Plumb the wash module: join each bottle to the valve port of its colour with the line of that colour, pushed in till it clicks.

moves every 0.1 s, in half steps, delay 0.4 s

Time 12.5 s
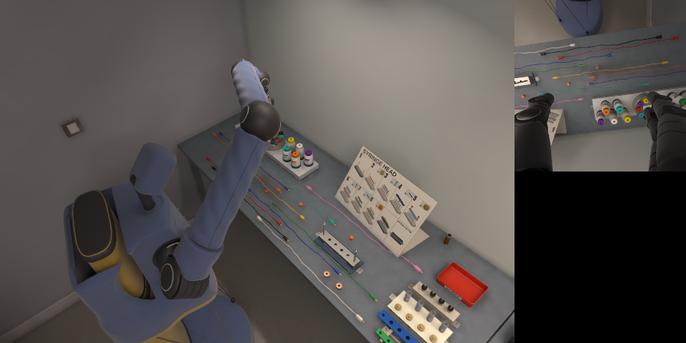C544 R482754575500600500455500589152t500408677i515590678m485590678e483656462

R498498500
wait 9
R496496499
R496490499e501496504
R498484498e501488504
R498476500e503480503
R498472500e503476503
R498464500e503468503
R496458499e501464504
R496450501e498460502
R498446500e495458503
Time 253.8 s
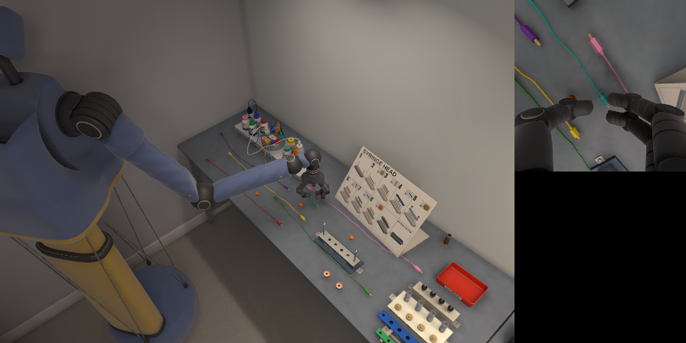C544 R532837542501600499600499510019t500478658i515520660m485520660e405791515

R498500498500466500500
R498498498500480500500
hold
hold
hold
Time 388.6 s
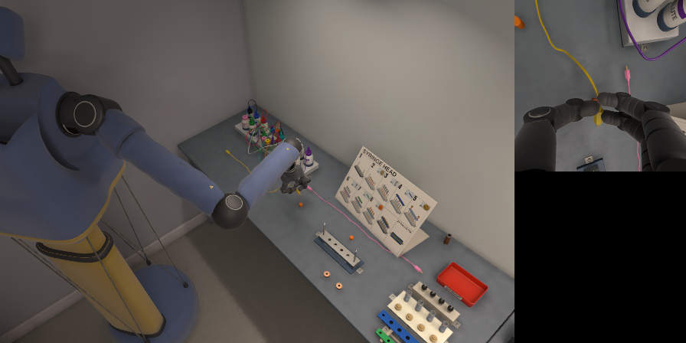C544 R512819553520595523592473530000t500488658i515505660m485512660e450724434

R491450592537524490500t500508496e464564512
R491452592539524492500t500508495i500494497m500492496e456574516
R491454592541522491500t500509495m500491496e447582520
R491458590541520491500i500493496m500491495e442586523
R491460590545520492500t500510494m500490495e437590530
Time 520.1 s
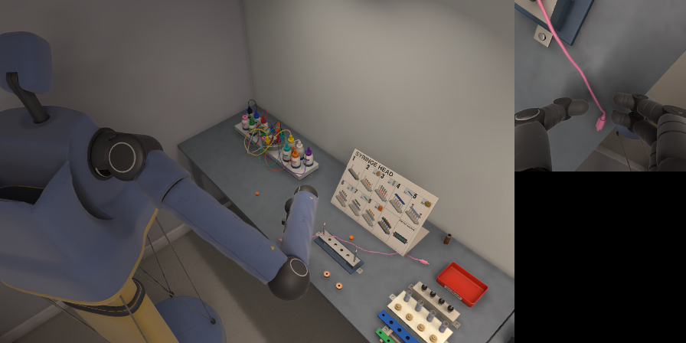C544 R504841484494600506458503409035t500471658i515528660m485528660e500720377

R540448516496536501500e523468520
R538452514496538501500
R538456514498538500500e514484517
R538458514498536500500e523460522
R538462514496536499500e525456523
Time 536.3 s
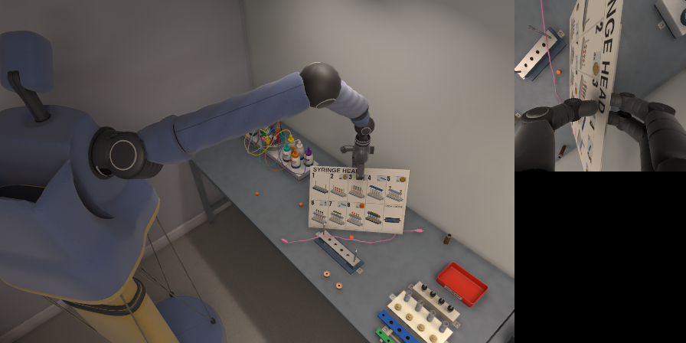C544 R580790531500600498512501599003t500485658i515511660m485510660e524631464

hold
hold
hold
Rt500507497i500490494m500493496
Rt500503499i500496498m500497499
Rt500499500i500501500m500501500
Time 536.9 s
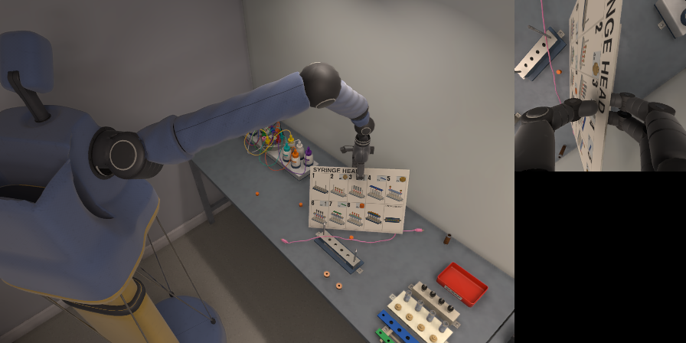C544 R580790531500600498512501599003t500485658i515511660m485511660e524631464

Rt500498500i500502500m500502500
Rt500497500i500503500m500503500
Rt500496500i500504500m500504500
Rt500491500i500512499m500512499
Rt500493500i500512499m500512499
hold
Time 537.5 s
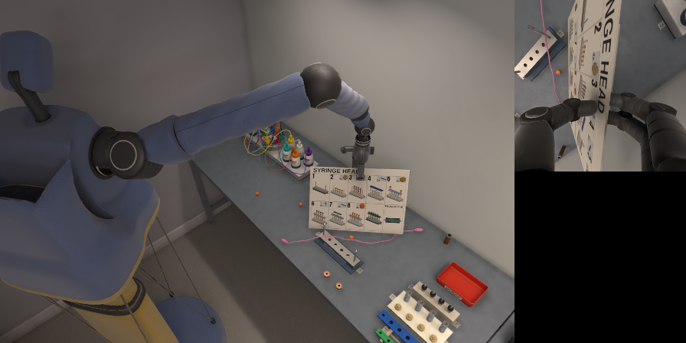C544 R580790531500600499512501599009t500482658i515514661m485514661e524631463

Ri500502500m500502500
Ri500499500
Ri500498500m500498500
hold
hold
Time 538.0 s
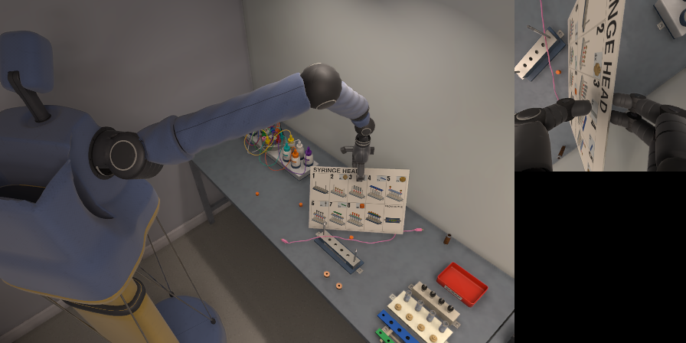C544 R580790531500600499512501599027t500475658i515524660m485524660e524631463

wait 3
R498486502
R500474508
R499452513
R499432515e490472512
R502416510e489466506
R507412496e489464496
R523424475502500498500e492472483
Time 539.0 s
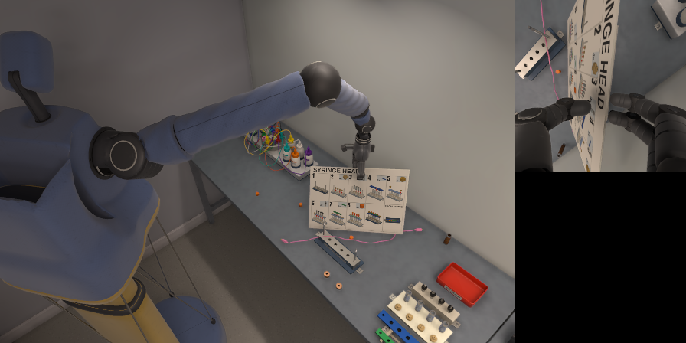C544 R581785533500600499512500599026t500475658i515524660m485523660e524629463

R545440453503500495500
R559456440503498495500
R562462437503498495500
R561466440503498495500
R559468440505498495500
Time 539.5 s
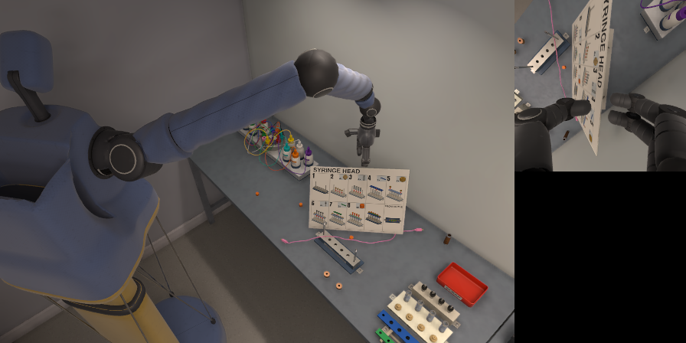C544 R587766529502600501512499599026t500475658i515524660m485523660e521618456

R562468437505500495500e504508479
R562470436503500493500
R560472438503498493500
R560474438505498493500
R560476438
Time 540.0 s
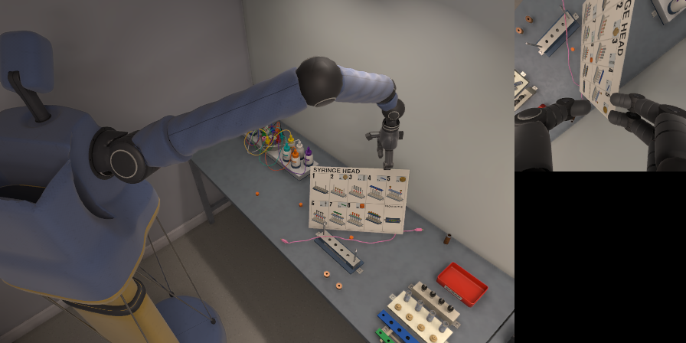C544 R607757512506600506510493599026t500475658i515524660m485523660e521616444

R564474435503500495500
R564474437505498493500
R560476438505498493500
R557478441505500493500e510528500
R551480444503500493500
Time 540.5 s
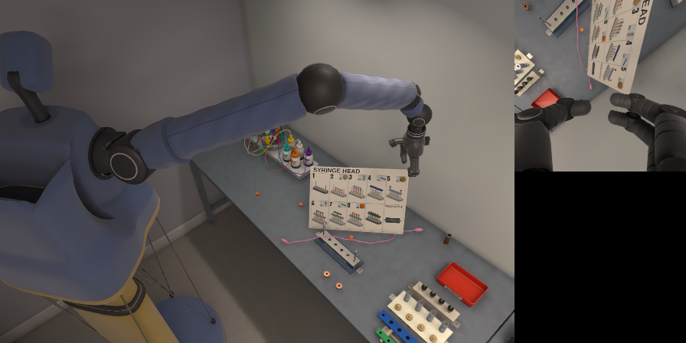C544 R623751496510599509509490599026t500475658i515524660m485523660e521618437

R542482456503498495500
R530486467
R514490481501500496500
hold
R495494497
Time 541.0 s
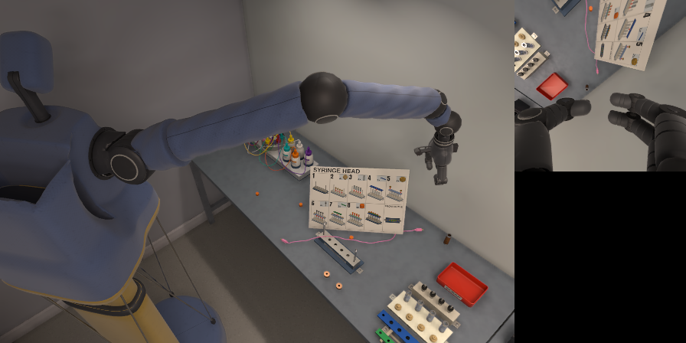C544 R640746481514598514506485599026t500475658i515524660m485523660e522621434

hold
R494496499
R494500499
R496506499e508532519
R496512499e508538519
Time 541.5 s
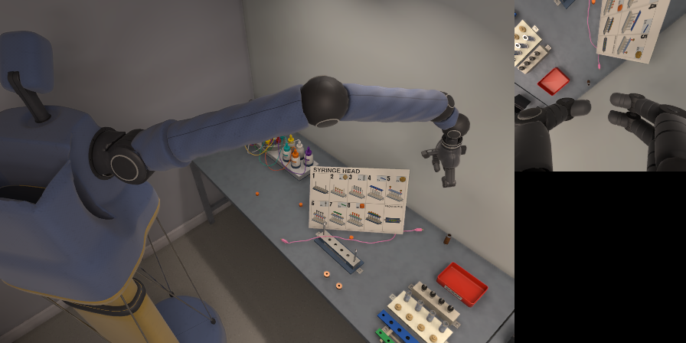C544 R642746480516598514506485599026t500475658i515524660m485523660e522622432

R493520497e507546515
R496526499500500500500e509552514
R495536497e511562514
R496540499e511564514
R493542497e509562512
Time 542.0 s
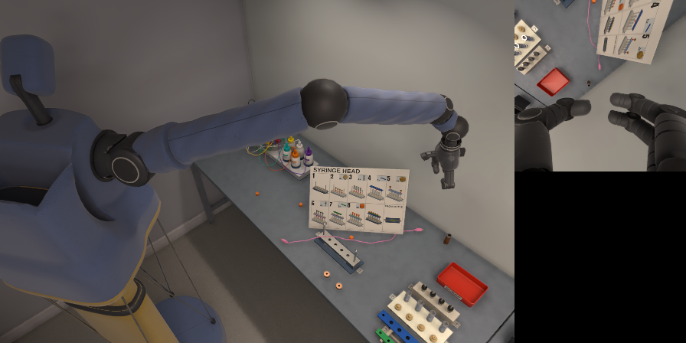C544 R642751480516598514507485599026t500475658i515524660m485523660e522625433

R494534499e507558513
R494532499e507558513
R494534499e507560515
R495536497e507562515
R495538497e507564515
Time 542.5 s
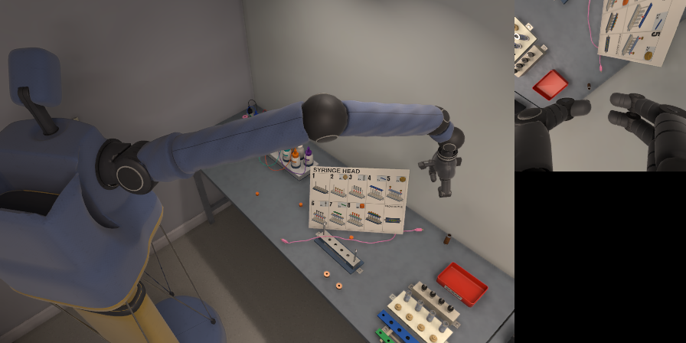C544 R642762480516598514507485599026t500475658i515524660m485523660e523636433

R496540499e507566513
R496540499e509566512
R496538499e509562512
R496530499e507554513
R493530497e507554513
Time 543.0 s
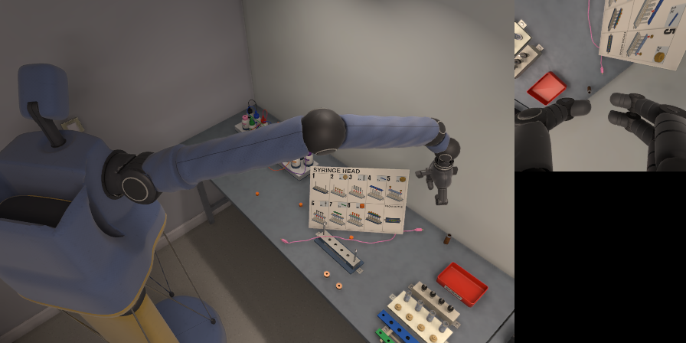C544 R642772480516598514507485599026t500475658i515524660m485523660e523648433

R493528497e507554513
R496530499e507556513
R496530499e507556515
R496536499e507560513
R496536499e507560513
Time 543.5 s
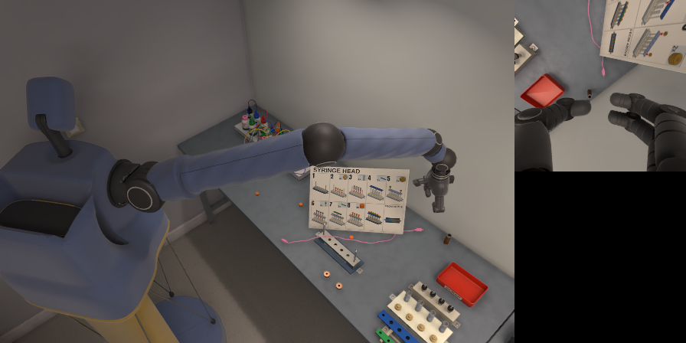C544 R641783480516598514507485599026t500475658i515524660m485523660e523658433

R495534497e507558513
R493532497e506558511
R494536499e506560511
R496538499e507562513
R496538499e507564513
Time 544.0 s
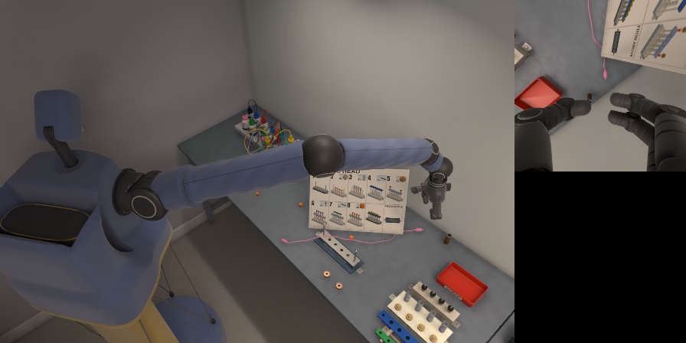C544 R642793480516598514507485599026t500475658i515524660m485523660e523669433

R496540499e507564513
R496538499e507562513
R496538499e507562513
R496540499e506564511
R496540499e506564511
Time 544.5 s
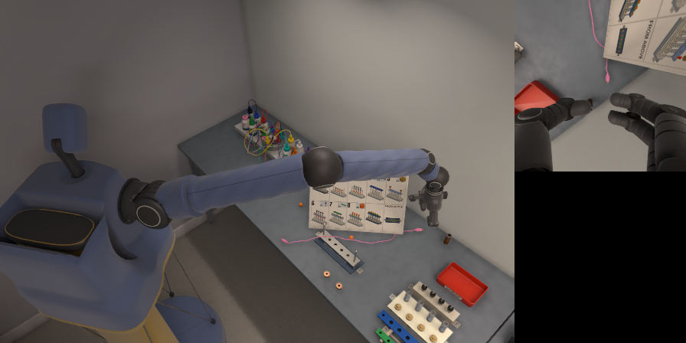C544 R641805480516598514507485599026t500475658i515524660m485523660e523681433

R496538499e506562511
R495538497e506560511
R495536497e506560511
R496530499e506558511
R496524499e504552511
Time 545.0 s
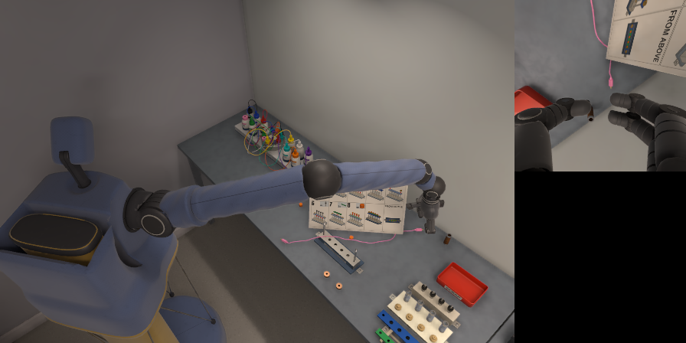C544 R642817480516598514507485599026t500475658i515524660m485523660e523693433

R496516499e505542513
R496508499
hold
hold
hold
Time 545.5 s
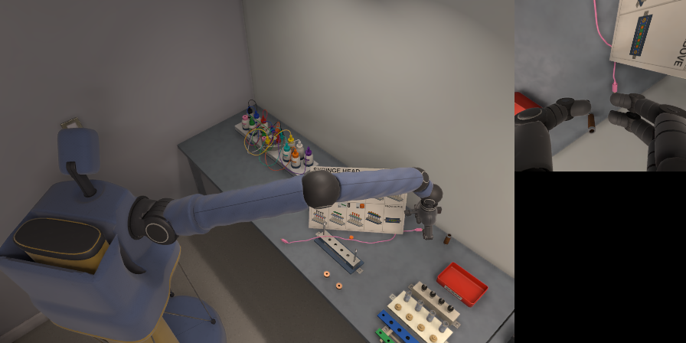C544 R641826480515598514507485599026t500475658i515524660m485523660e522702433

R496498499
hold
R496498501t500504500i500496500m500497500
R495502507497496503500t500501500i500499500m500499500
R495506515495494505500t500504498i500496498m500496499
R494512522493494506500t500500499i500499500m500499500
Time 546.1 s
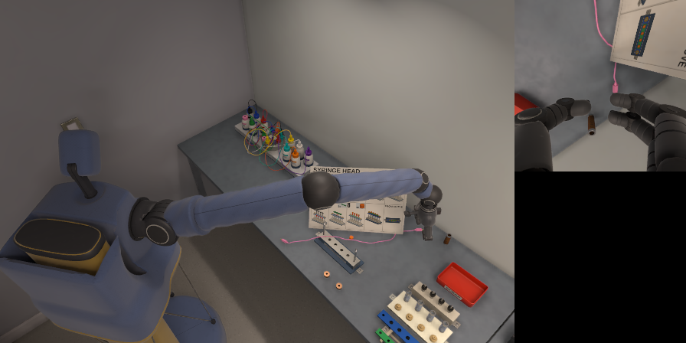C544 R642826480516598514507485599026t500475658i515524660m485523660e523702433

R496514521493492506500t500504499i500496499m500496499
R496514519493492506500t500500502i500500501m500500501
R494514520493492506500t500502500i500498500m500498500
R494516522493492506500t500499501i500501501m500501501
R494520522493492508500
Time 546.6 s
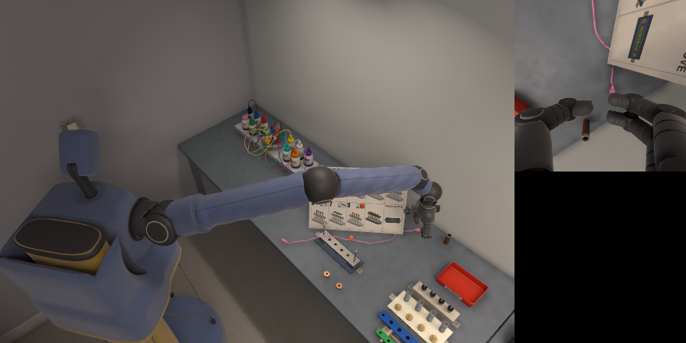C544 R641829484511599509502491600019t500478657i515520659m485520659e524705444

R495522524493492508500e505548572
R497522523493492508500e502548567
R496514517495494505500
R494510510497496503500
R495502503
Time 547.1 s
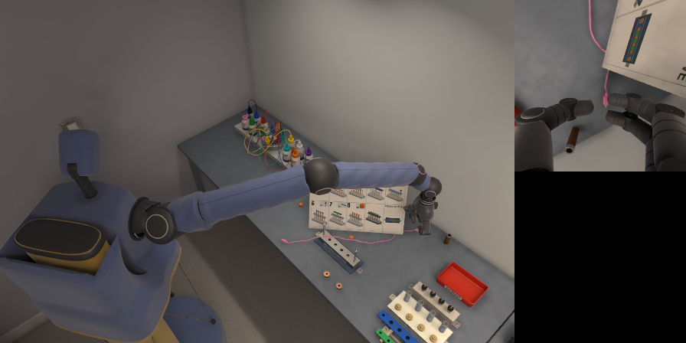C544 R641835490503600503495497600019t500479658i515520660m485520660e525712460

hold
R494494499502500500500
hold
R496496499
hold
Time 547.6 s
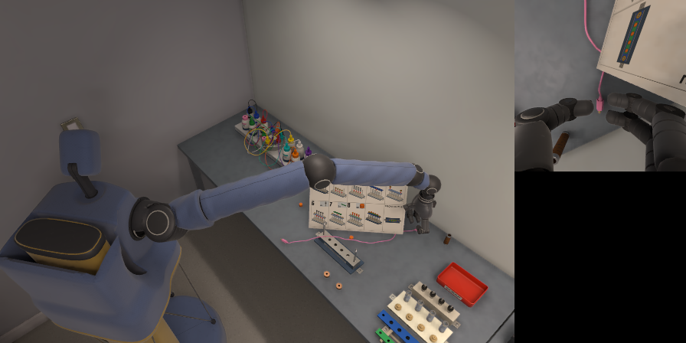C544 R641839493500600499492501600019t500479658i515520660m485520660e525716467

hold
hold
hold
hold
R494494499
R492494500
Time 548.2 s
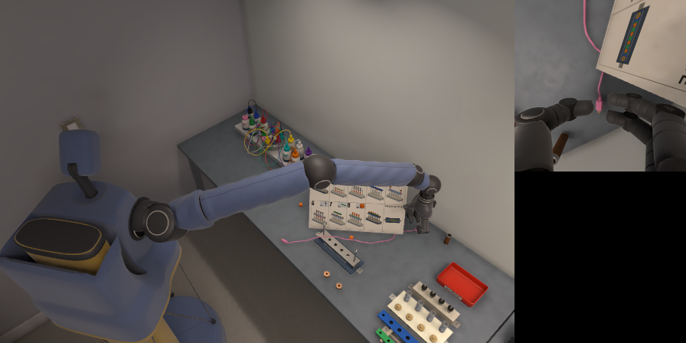C544 R641839493500600500492500600019t500479658i515520660m485520660e525716467

hold
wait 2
R498512498
R498528498
R496536499
R496532501
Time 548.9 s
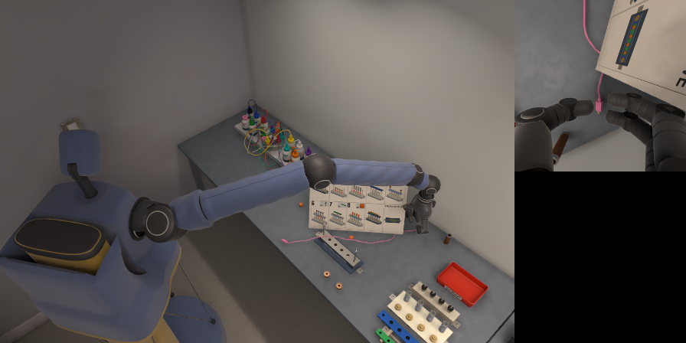C544 R640838493500600500492500600019t500479658i515520660m485520660e525715466

R496522501
R495510497
R493502497
hold
hold
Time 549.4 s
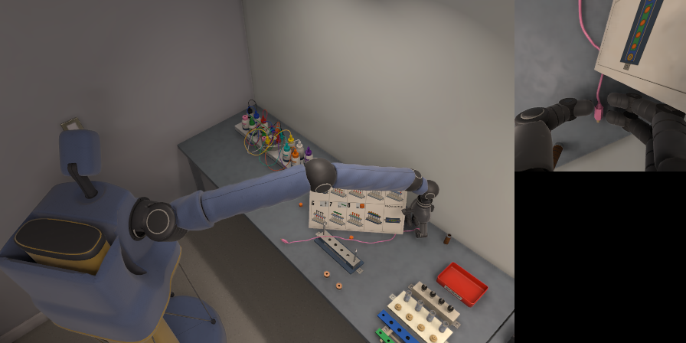C544 R641848493500600500492500600019t500479658i515520660m485520660e526722468

Rt500504500i500496500m500496500
Rt500505500i500495500m500495500
Ri500495500m500495500
Rt500504500i500495500m500495500
Ri500495500m500495500
Rt500503500i500495500m500495500
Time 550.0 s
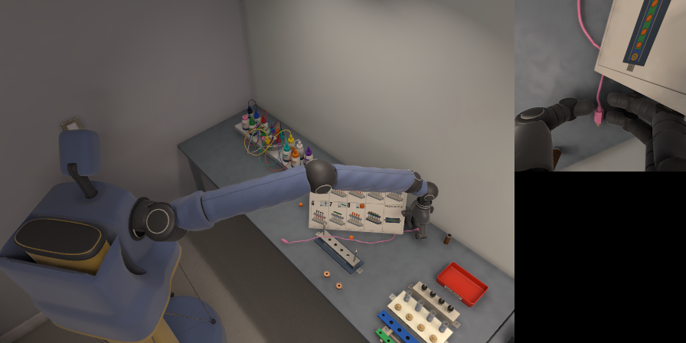C544 R641848493500600500492500600015t500481658i515518660m485518660e526722467

Rt500499500i500495500m500500499
Rt500500499i500500499m500499500
Rt500508495i500495497m500493497
Rt500516490i500489493m500487493
Rt500521486i500485491m500482489
